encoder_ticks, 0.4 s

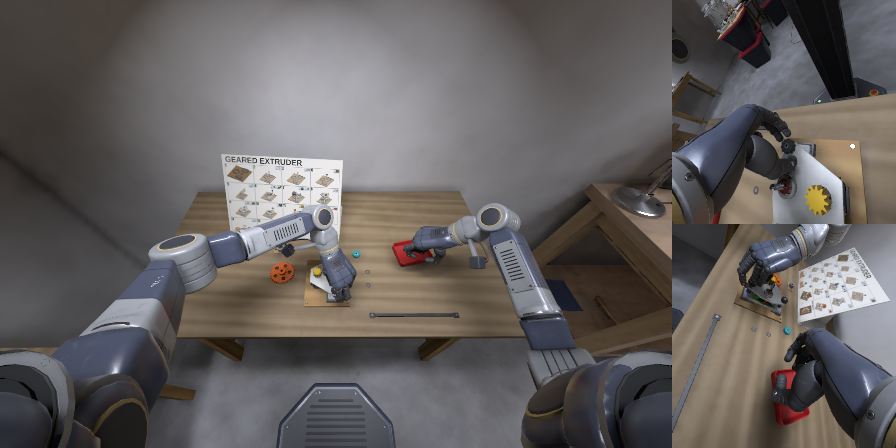R joints 60 41 -62 80 71 -85 -67, 481 -252 126, 0 0 -100, 34 94 1, 11, tips 18 28 106, 17 66 107, 6 43 74, -10 40 66, -22 39 59. L joints 11 61 -90 56 102 -83 -107, 413 0 69, 0 0 -100, 84 54 0, 31, tips 15 -24 124, 24 -70 126, 6 -70 125, -10 -40 66, -22 -39 60. Torso joints 717. Base. Head 0 50. Camera 112 -3 734, 64 0 -77, 0 -100 0
2733,2519,1341,2959,2851,1081,1289,11,18,28,106,17,66,107,6,43,74,-10,40,66,-22,39,59,2174,2740,1025,2686,3207,1108,835,31,15,-24,124,24,-70,126,6,-70,125,-10,-40,66,-22,-39,60,717,0,0,2048,2048,2617

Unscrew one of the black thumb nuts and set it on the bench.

2732,2519,1341,2958,2852,1081,1288,11,18,28,107,18,66,107,6,43,74,-10,40,66,-21,39,59,2173,2741,1025,2684,3205,1108,835,31,14,-24,124,24,-70,126,6,-70,125,-10,-40,65,-21,-39,60,717,0,0,2048,2048,2617
